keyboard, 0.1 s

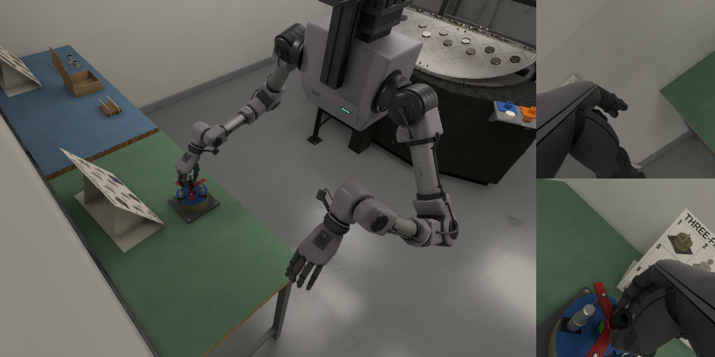R -274 1050 962, -1 100 -1, -61 -2 -79, 29, tips 15 25 124, 22 69 125, 5 69 125, -11 40 66, -27 38 59. L 144 784 443, 0 100 0, 74 0 67, 96, tips 15 12 123, 26 -105 124, 5 -106 125, -16 -106 122, -40 -102 103. Base. Camera 1193, 4 72 69, 100 -5 0

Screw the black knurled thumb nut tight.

R> r1 q12
